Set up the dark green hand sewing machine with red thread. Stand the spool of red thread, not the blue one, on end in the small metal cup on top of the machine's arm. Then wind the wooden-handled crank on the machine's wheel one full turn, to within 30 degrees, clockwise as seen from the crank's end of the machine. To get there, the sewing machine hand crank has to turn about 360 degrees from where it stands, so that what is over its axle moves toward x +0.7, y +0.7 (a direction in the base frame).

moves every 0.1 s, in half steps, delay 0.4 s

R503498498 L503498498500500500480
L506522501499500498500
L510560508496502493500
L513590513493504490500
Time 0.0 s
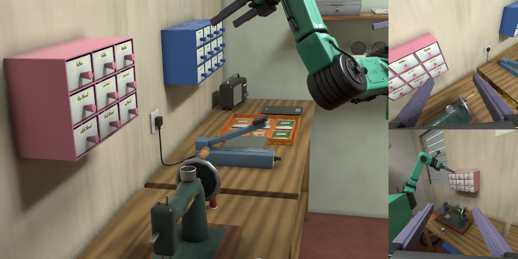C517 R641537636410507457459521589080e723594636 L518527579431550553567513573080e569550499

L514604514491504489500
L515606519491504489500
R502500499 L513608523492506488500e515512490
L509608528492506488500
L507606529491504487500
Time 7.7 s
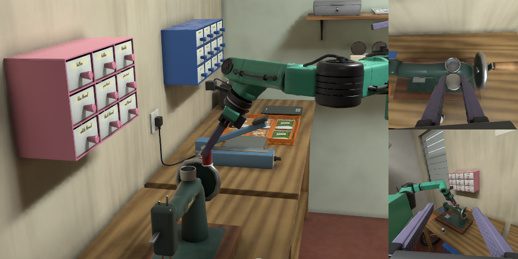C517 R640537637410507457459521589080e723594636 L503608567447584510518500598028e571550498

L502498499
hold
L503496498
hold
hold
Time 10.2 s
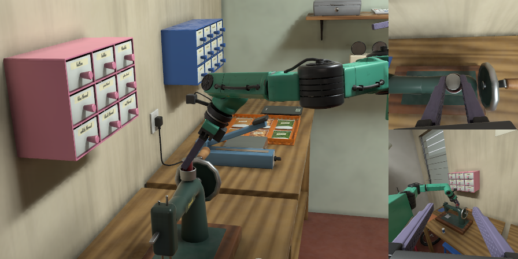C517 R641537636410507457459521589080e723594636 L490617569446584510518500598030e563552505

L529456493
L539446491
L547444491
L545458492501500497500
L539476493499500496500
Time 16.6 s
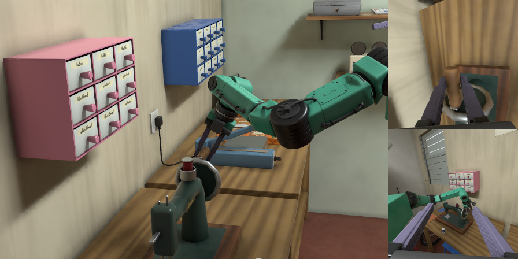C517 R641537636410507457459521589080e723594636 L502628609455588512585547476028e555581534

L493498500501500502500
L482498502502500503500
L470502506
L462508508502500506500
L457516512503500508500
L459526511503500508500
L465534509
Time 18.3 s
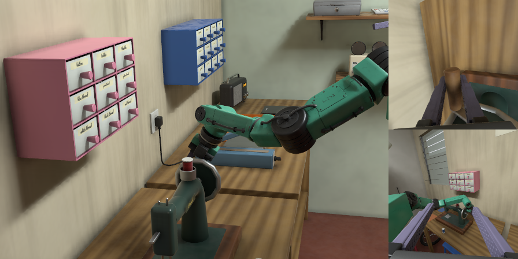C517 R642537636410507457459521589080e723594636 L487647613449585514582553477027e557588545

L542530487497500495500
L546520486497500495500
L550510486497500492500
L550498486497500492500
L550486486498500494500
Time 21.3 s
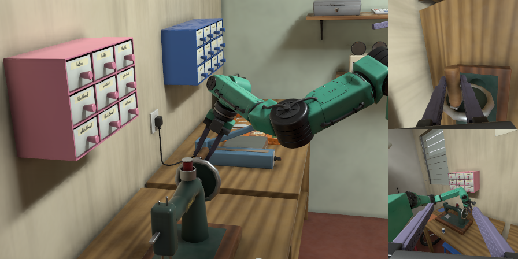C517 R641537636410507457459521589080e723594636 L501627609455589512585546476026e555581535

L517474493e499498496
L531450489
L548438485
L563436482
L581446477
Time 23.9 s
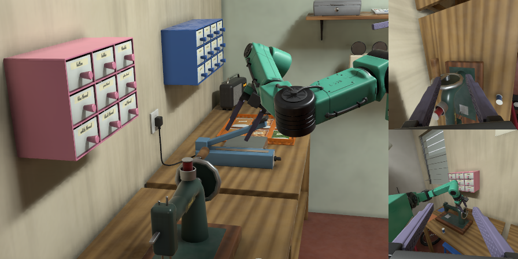C517 R641537636410507457459521589080e723594636 L527608602455588513585547476050e554570524

done
